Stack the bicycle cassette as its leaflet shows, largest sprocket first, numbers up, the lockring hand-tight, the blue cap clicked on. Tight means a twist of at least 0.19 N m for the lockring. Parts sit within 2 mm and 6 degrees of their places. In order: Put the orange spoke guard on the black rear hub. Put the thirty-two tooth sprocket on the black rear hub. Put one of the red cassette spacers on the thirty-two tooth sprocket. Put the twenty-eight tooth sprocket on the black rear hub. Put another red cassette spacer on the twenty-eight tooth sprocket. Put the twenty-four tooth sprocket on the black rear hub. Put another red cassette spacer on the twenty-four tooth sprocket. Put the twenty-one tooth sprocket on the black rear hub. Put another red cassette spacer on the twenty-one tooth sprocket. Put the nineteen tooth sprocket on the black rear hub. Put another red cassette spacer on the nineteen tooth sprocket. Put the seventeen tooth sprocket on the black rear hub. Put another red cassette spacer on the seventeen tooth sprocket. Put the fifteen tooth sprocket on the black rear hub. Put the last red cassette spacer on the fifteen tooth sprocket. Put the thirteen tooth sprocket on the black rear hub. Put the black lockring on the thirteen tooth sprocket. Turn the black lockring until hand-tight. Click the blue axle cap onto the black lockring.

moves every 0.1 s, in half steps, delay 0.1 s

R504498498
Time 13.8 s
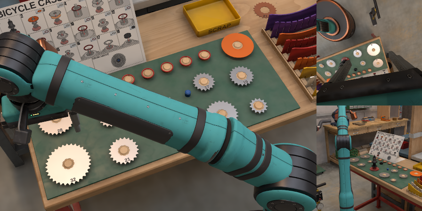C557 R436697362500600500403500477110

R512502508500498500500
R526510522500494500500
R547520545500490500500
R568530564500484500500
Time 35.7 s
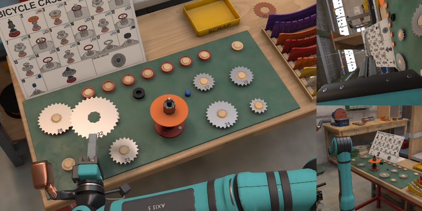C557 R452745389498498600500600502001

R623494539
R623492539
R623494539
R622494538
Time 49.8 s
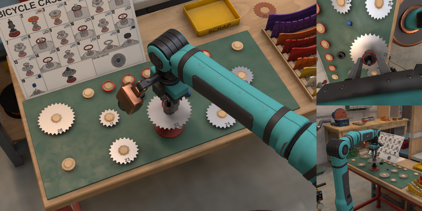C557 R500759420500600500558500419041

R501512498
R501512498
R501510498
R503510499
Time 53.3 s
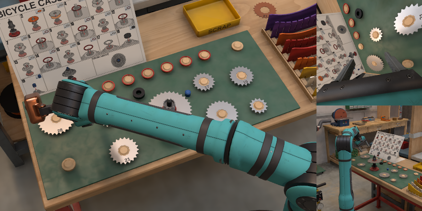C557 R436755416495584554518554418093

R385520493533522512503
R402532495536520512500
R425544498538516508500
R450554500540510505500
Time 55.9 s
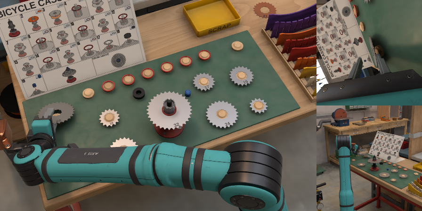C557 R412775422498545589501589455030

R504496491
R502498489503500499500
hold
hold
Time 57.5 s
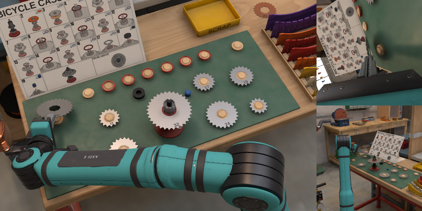C557 R412771420498541591501591459001

R512426501543500500500
R517428499545500501500
R523434498545500501500
R528436494543500500500
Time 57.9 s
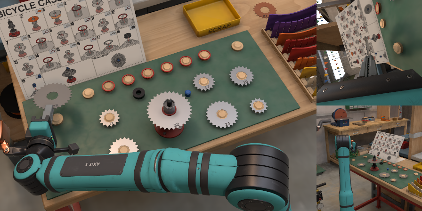C557 R414757420498514599500599486001

R539442492532500499500
R553446489522500500500
R581454487
R602464484
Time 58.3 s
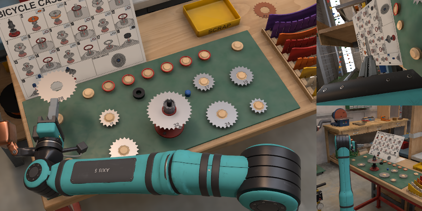C557 R421749419498499600500600501001

R619476480
R624486479
R625492478
R627494479
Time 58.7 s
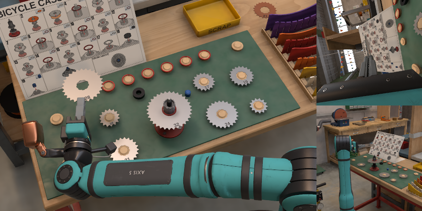C557 R442745416498498600500600502001

R627494479497502501500
R626494480
R626494480
R626494480
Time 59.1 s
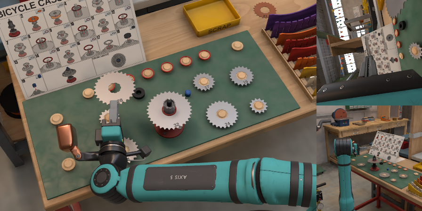C557 R468744413498499600500600501001

R627494479
R625494478
R617498479
R605506483
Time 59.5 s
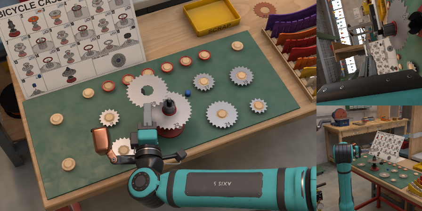C557 R488744410498499600500600501001

R574524487
R543542493
R517554497
R504554498500500500500
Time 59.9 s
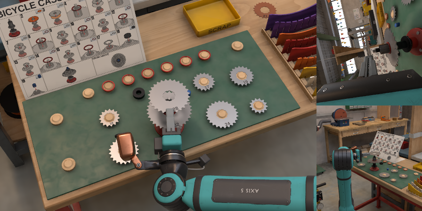C557 R500749408498499600500600501001

R501536498
hold
hold
hold
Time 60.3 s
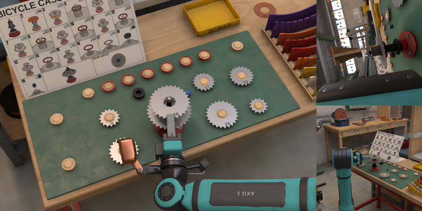C557 R500756408498500600500600500001

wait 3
R499498497
hold
hold
R499498497
hold
hold
R501500498
R499504497
R499506497
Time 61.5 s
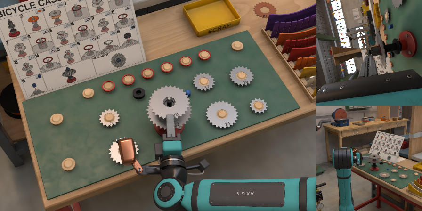C557 R500756408498500600500600500001

R499504497
R501502498500500500500
R502502497
R502502497
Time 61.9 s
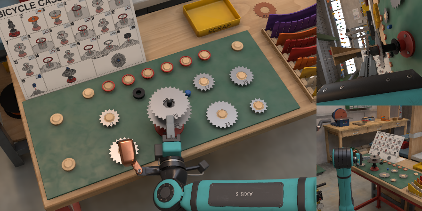C557 R500757408498500600500600500001

R501504498
R501506498
R499508497
R499508497
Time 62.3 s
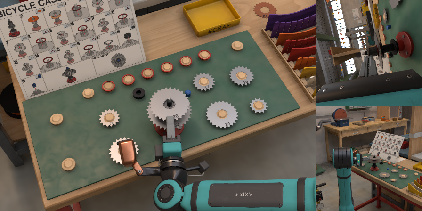C557 R500758408498500600500600500001

R501508498
R501510498
R501510498
R499510497
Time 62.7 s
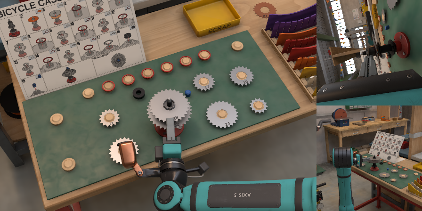C557 R500760408498500600500600500001

R501510498
hold
R501502498
hold
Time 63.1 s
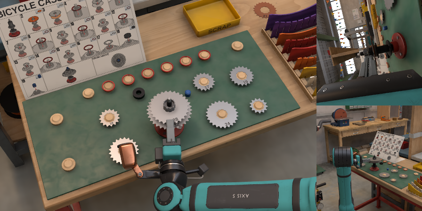C557 R500762408498500600500600500001

hold
R501496498500500500514
R501494498500500500508
R502496494
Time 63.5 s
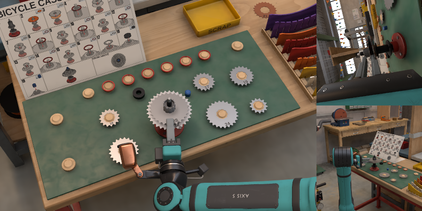C557 R500762408498500600500600500008

R502496489
R502496487
R500496486
R499498483
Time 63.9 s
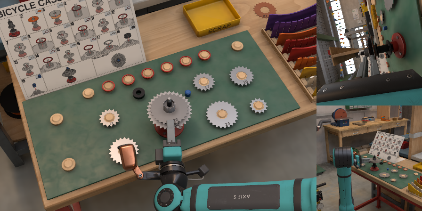C557 R500762406498500600500600500009

R501498481
R501498477
R501498474
R502498479
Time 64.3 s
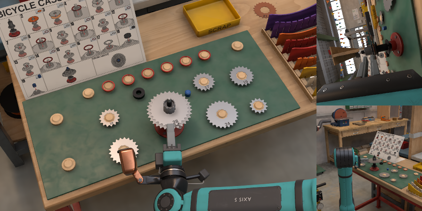C557 R500762403498500600500600500009

R502498489
hold
hold
R499476494
R498452492
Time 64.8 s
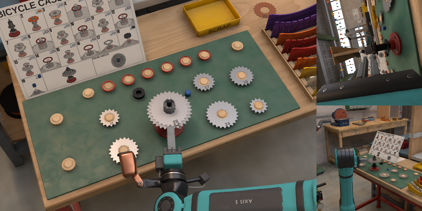C557 R500762401498500600500600500009

R491426496
R481416507494498498508
R462432532471492490500
R447460554449484483515
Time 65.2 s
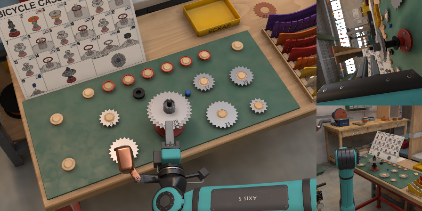C557 R498750402497503600501600497009

R434488574435478478500
R427506584432476479522
R424514589432478479500
R423514590433478482508
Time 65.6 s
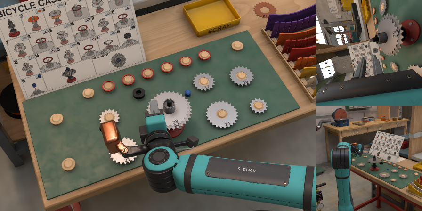C557 R486748415489542590517590460031

R423514590433478482500
R425512587435478483507
R428512587434478480500
R429512585434478480507
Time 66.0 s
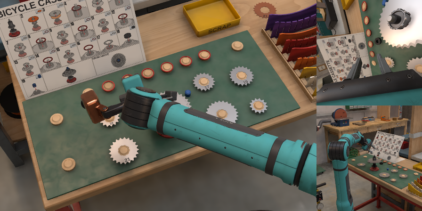C557 R473750430487572568532568434045

R431512582434478480500
R433514578434478480507
R441524571435478478500
R449540562437480480500
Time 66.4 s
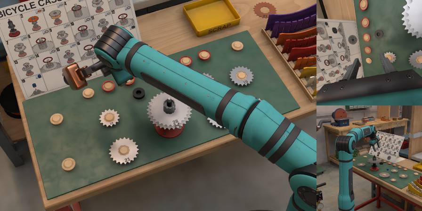C557 R460753445491595531549531419059

R461562548455486485500
R473578537477494492500
R485588519492498497500
R494592508
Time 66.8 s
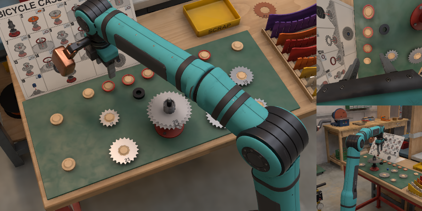C557 R452763455500600501559501419059

R501584503
R503568499
R503546499
R501528498
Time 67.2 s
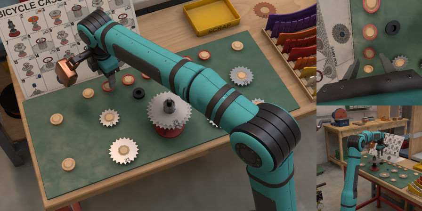C557 R451780456500600500559500419059

R501514498
hold
hold
hold
